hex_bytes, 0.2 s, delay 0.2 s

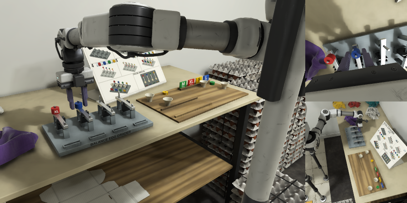R -256 345 782, 1 100 0, 81 0 59, 36. Base. Camera 423, 0 39 92, 100 -1 0

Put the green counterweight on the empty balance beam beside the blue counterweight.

8079AE7128008008009EF800800800
